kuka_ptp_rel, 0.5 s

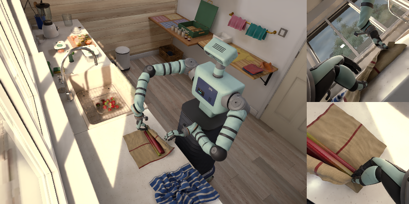R joints 86 39 -98 74 131 -75 78, 474 -97 955, -68 21 -70, 70 -8 -71, 0, tips 12 35 105, 19 42 105, 4 44 105. L joints 52 35 -101 121 -2 -119 150, 390 49 954, 72 -16 -67, -68 6 -74, 30, tips 13 -18 105, 18 -60 105, 4 -61 105. Torso joints 339. Base. Camera 966 700 2063, -41 -62 -67, -86 51 6

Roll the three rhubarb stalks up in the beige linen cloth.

R: PTP_REL {A1 -0.08, A2 -0.09, A3 0.01, A4 -0.16, A5 0.01, A6 0.00, A7 -0.08}
L: PTP_REL {A1 -0.52, A2 -0.70, A3 1.45, A4 -5.51, A5 -4.29, A6 5.39, A7 -1.29}
